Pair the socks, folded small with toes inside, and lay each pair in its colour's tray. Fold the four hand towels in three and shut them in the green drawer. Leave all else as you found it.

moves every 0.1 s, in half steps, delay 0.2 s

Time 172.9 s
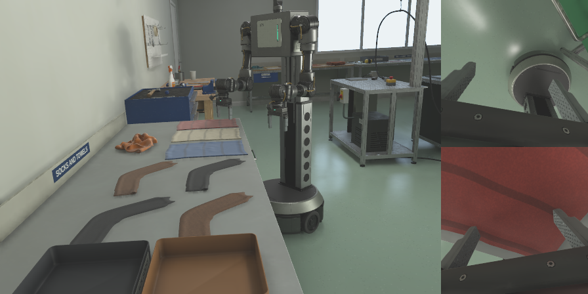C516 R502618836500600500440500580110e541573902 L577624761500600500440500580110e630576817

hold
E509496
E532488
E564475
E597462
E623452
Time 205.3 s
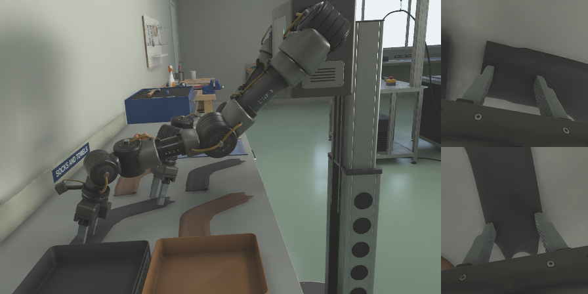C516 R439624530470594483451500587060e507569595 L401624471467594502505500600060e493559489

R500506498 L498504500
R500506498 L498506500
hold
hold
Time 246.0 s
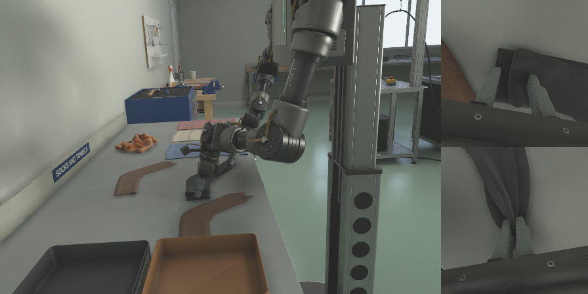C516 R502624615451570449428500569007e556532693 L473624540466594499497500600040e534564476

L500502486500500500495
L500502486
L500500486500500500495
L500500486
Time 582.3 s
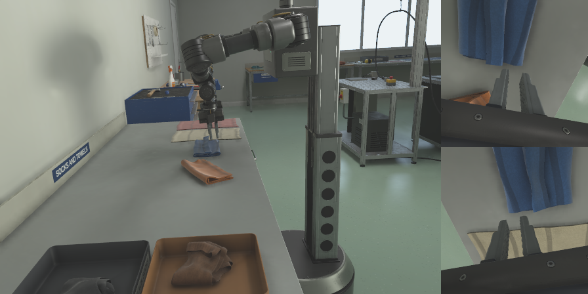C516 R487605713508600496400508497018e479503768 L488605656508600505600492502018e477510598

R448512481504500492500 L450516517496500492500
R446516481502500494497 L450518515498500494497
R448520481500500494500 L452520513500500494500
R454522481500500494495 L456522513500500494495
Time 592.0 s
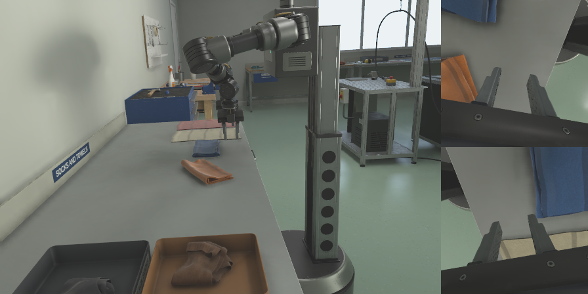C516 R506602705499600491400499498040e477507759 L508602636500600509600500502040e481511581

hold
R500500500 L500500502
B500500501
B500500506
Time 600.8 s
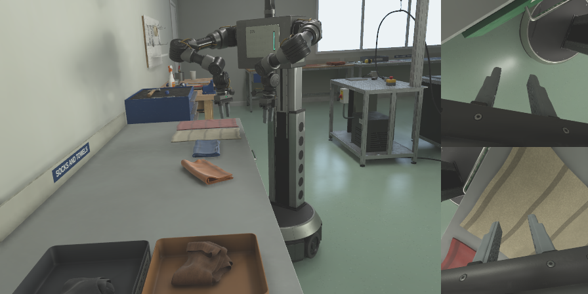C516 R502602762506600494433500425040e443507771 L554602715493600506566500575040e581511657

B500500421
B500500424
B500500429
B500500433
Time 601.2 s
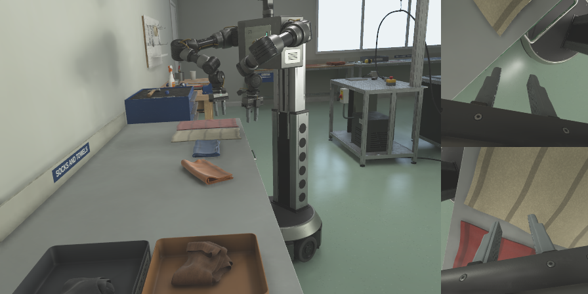C516 R495602781505600492417500444040e441507805 L535602724495600508582500557040e546511661

B500500438
B500500443
B500500449
L501500498 B500500456
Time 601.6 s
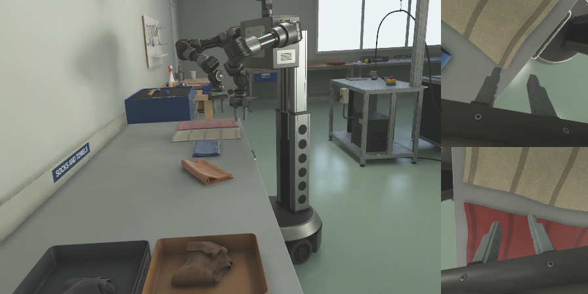C516 R494602799503600492408500461040e446507833 L521602734497600508592500540040e519511671

B500500463
B500500469
B500500476
R501500498 L502500499 B500500484
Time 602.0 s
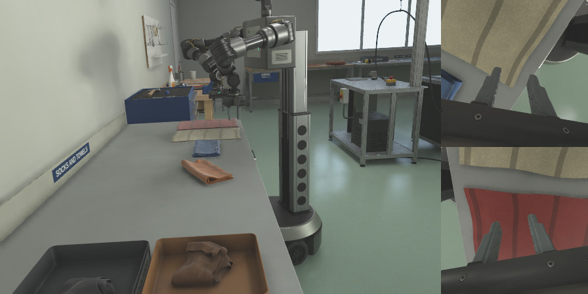C516 R495602809502600491404500472040e452507852 L514602741497600509596500529040e502511680

B500500492
hold
hold
hold
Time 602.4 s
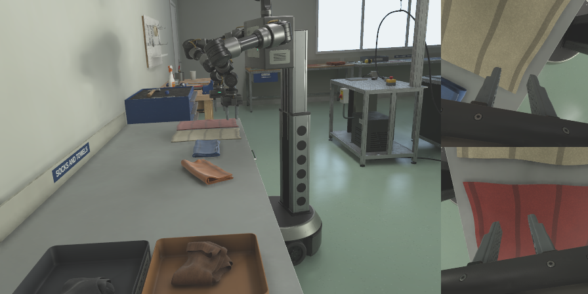C516 R495602813502600491403500477040e455507858 L511602745498600509597500523040e496511684

hold
hold
R521502464502506500500 L500502482498506500500
R539506427502512500500 L502506464498512500500
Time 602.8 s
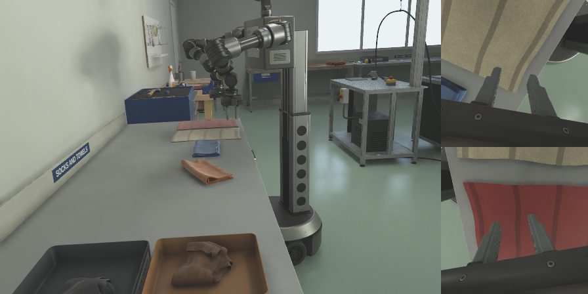C516 R495602813502600491403500477040e455507858 L512602745498600509597500523040e496511684

R547510410504514501500 L502512453498514500500
R544514416504514501500 L504516456498514500500
R539518427502514500500 L503520468496514499500
R536524441502514500500 L503522478496514501500
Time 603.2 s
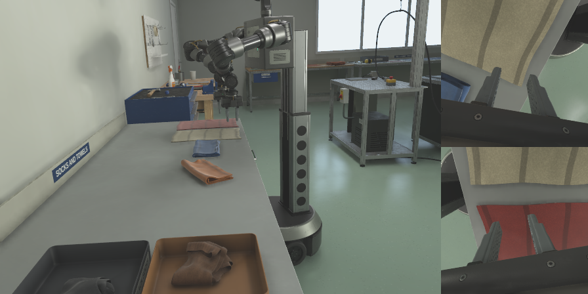C516 R502604799501600493401500485040e457510841 L512604738499600508599500516040e500511679

R532528452502514500500e530526431 L502528484496514501500
R528532459502514498500e529526447 L501532486496514499500
R525536465502514498500 L503536488498514500500
R521540472504512501500 L504540493498514500500
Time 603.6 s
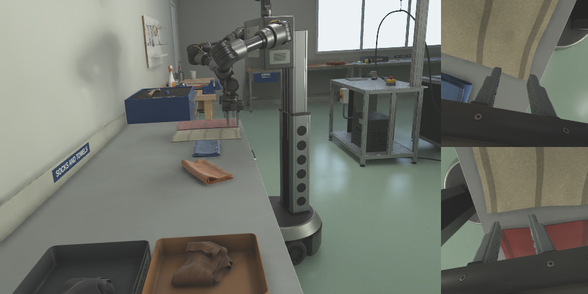C516 R510609788500600495400500495040e463515823 L512609733500600505600500506040e504514674

R517552481506508501500 L506554499494508501500
R512562491506502499500 L509562504492504500500
R507546497504500499500 L509544506494500501500
R502518500
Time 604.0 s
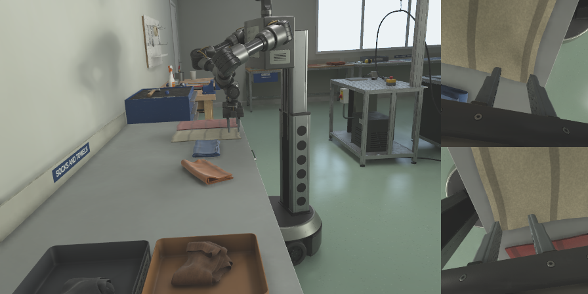C516 R514619782500600499400500502040e468522816 L513619732500600502600500498040e505521675

hold
hold
R500506500 L502508500
R500514500500500502500 L502514500500502500500
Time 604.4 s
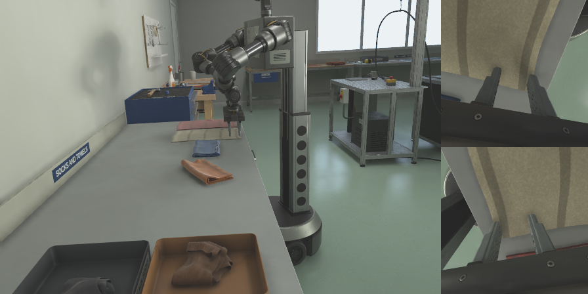C516 R514623782500600500400500502040e470527815 L514623732500600500600500498040e505526678

L502512500
R500504500 L500504500
hold
hold
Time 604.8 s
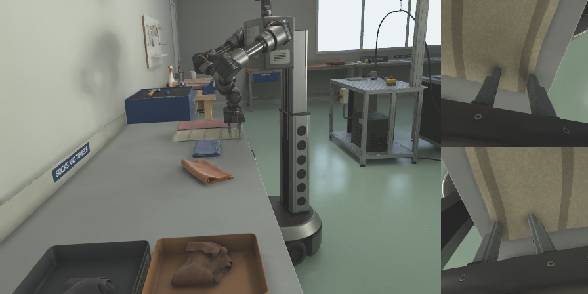C516 R514625782499600500400499502040e471528815 L514625732500600500600500498040e506527678

R500500500 L500502500
R500504500 L500504500
R500506500 L500506500
R500506500 L500506500
R500506500 L500506500
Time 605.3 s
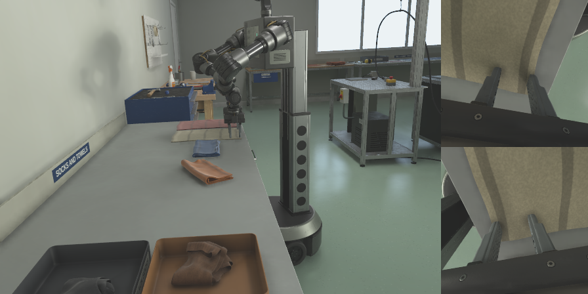C516 R514625782500600500400500502040e471528815 L514625732500600500600500497040e506527678

R500506500
R500506500
hold
R498506500500500500492 L498506500500500500492
R494506501 L494506499
R492506500500500500490 L490506500500500500490
R487506501500500500492 L490506500500500500492
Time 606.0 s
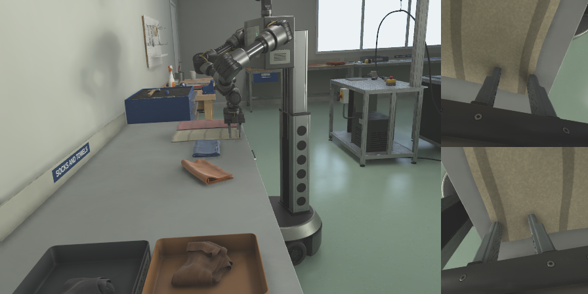C516 R514625782499600500400499502040e471529815 L514625732500600500600500497040e506528678

R485506501500500500490 L488506499500500500490
R485506501500500500492 L488506499500500500492
R485506501500500500490 L488506499500500500490
R485506501500500500492 L486506499500500500492
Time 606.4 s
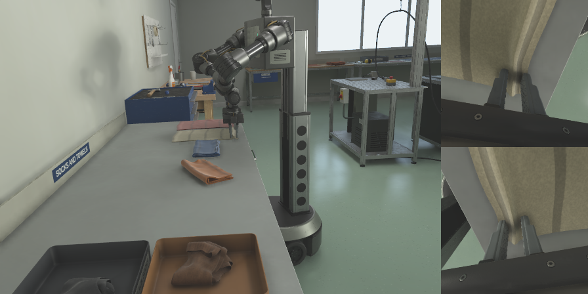C516 R513625782500600500400500502020e470528817 L513625733499600500600501497020e506527678

R487506501502500500495 L488506499500500498495
hold
hold
R496506501
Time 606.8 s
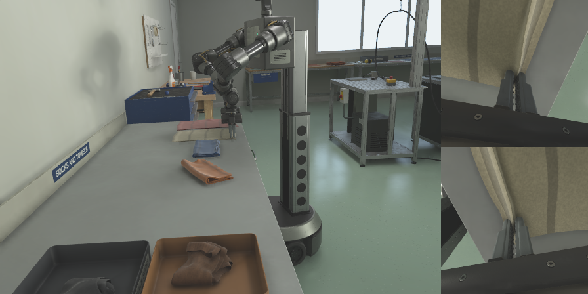C516 R510625782500600500400500502006e470528818 L511625733500600500600500497005e506527678

hold
R496506501500500500490 L496504499500498502490
hold
L498506500500500500500
hold
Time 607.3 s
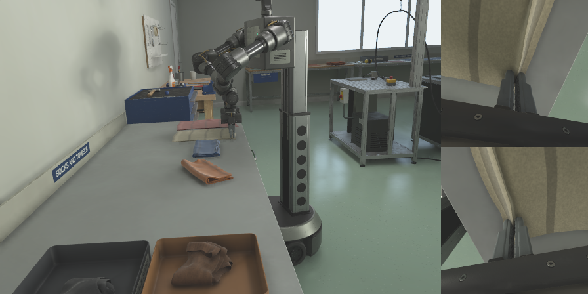C516 R510625782500600500400500502005e470528818 L510625733500600500600500498005e506527678

hold
R489494502 L490492500
R483482502500500498500 L484478500498500498500
R479474501501500496500 L477470501499500496500
R479472501 L479470501499500496500
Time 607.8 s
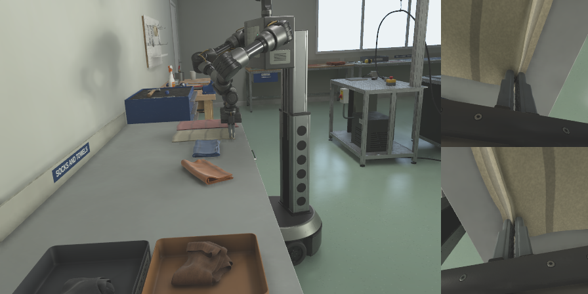C516 R509624782500600500400500502005e469527818 L509624732500600500600500498005e506526678

R479472501499500496500 L477472501499500496500
R479476501 L477474501
R477478501499502494500 L473476500499498496500
R475480500500500492500 L473478500499500494500
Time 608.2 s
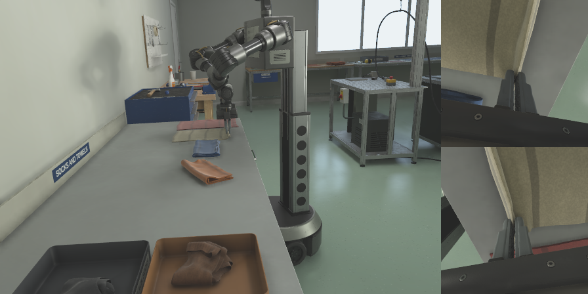C516 R505619782502600500400502502005e466522821 L505618733503600500600497498005e503521679

R471480502500500492500 L471480500500500492500
R471482502500500492500 L469480501500500492500
R469482499500500492500 L467482501500500492500
R469486501500500492500 L467484501500500492500
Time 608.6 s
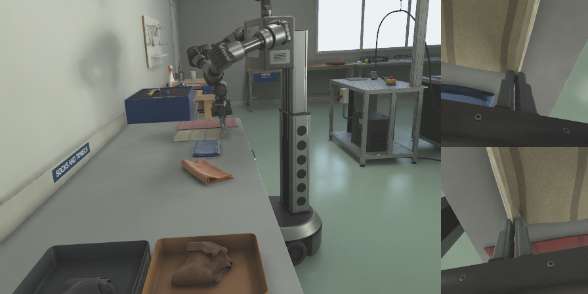C516 R500615782506600500400506502005e463518826 L500614733506600500600494498005e501516680

R469490501500500492500 L467488501500500492500
R469494501500500492500 L467492501500500492500
R469498501500500492500e493488513 L467500501500500492500
R467504501500500490500 L467506501500500490500
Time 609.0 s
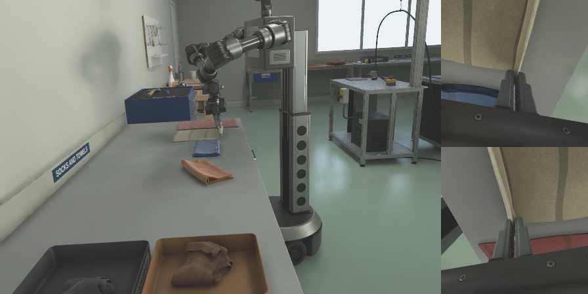C516 R493612782513599499401513502004e460515830 L492611733513599500599487498005e498513682

R467510501500500490500 L467512499498500489500e483498531
R469514501500500490500 L469514499498500489500
R471516502500500490500 L471518502500500490500
R471518502500502490500 L473520502500500490500
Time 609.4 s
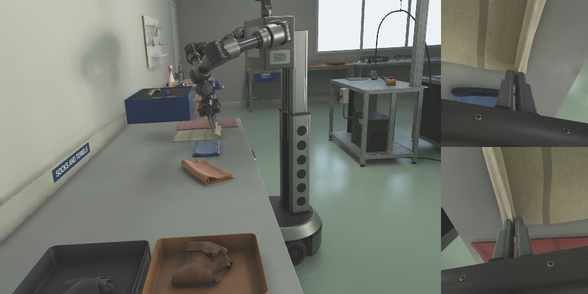C516 R486613782519598500402519502004e459514833 L486612733520598499598480498005e495512687

R473518500500502492500 L473520500500500492500
R475518500500500492500 L475520500499500494500
R479520501499500494500 L478520499499500494500
R479522501499500494500 L480522499499500494500
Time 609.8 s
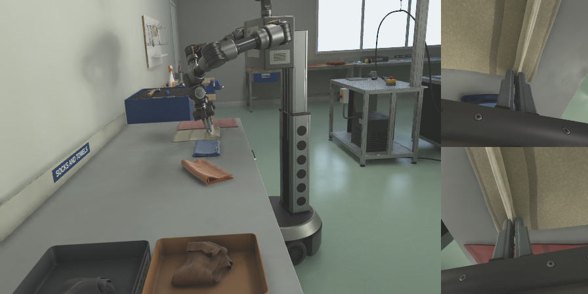C516 R481617782525597500403525502004e459516834 L480616733526597499596474498005e493514693

R481522502499500494500 L482526500499500496500
R484522500 L484526500499500496500
R490514500500500498500 L490516500
R496506501500500498500
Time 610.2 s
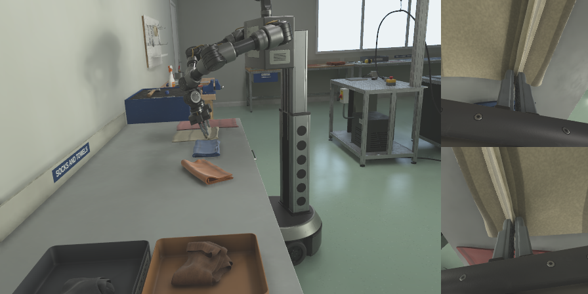C516 R476621783530595499405530502004e460519833 L476621733530595499595470498004e491518700

hold
hold
R502500500 L500500500
R504500501499500504510 L502500500500500502510
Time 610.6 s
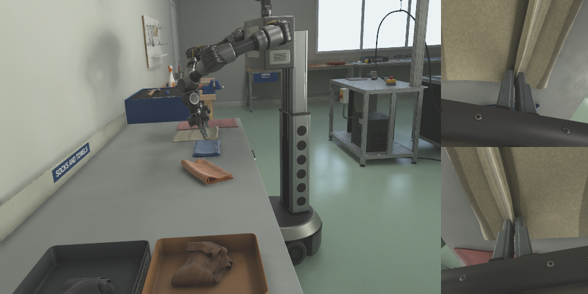C516 R475622783531595499405531502005e461520833 L475622733531595499595469498005e490519703

R506498499500500508508 L504498501500500508508
R506496499501500513521 L504496499501498513517
R507494497501500515500 L504494501501498515500
R505494497501498515525 L502494498501500515525
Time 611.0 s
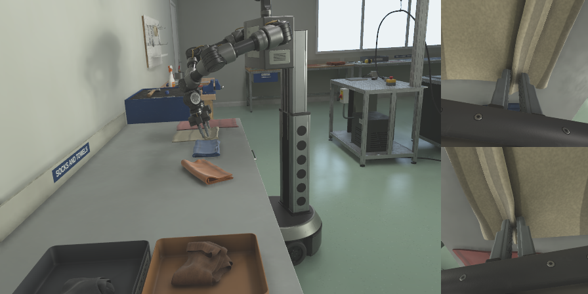C516 R476622783527596499404527502014e461519833 L475622733527596499596473498015e491519701

R500496498499498514500 L500496500501500515500
R498498500498500516518 L498498502501500515521
R496498501500500516500 L498498502501500515500
R496500501501500513500 L495498503501500515500
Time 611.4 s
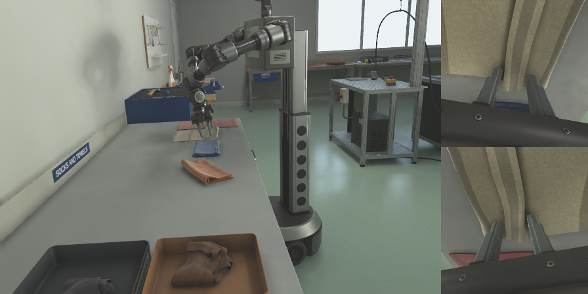C516 R477621782519598500402519501037e460518833 L475621733519598500598481499037e493518695

R492500500500500510500 L490500500500500510500
R484502500500500508500 L484502498500500508500
R473502500500500508500e500490492 L475502500500500508500
R467502501501500506500 L467502503500500508500
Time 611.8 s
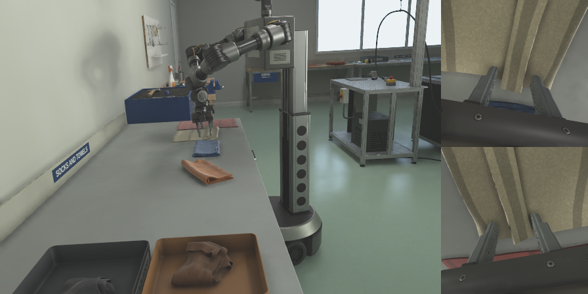C516 R475621782508600500400508502050e460518833 L474621733509600500600491498050e494517691

R463502502501500506500 L461502501501500506500
R458502503500500508500 L459502501501500506500
R454502502500500508500 L455502500500500508500
R449498501501500506495 L451498501499500506495
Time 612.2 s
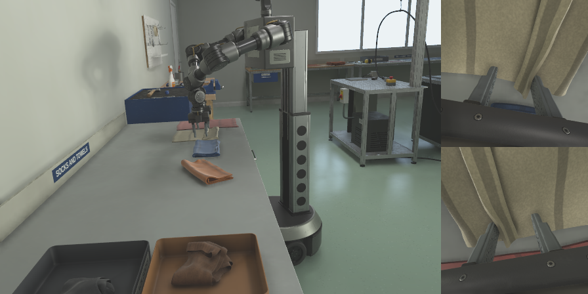C516 R468622783503600500400503502050e460516832 L467622733504600500600496499050e494517693

R442490501 L442490501499500504500e482488533
R436484502500500502490 L436484502500500502490e481484539
R432482503 L432482501e482486543
R434488501 L434488501
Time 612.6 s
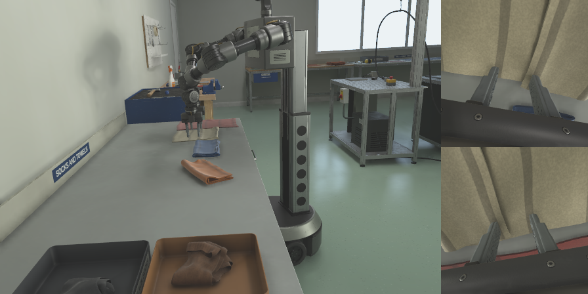C516 R457620783500600500400500502040e460515832 L456621733500600500600500498040e492517697

R440498501 L438498500
R447510500 L447512500
R451520501 L451522499
R463520500 L463522502
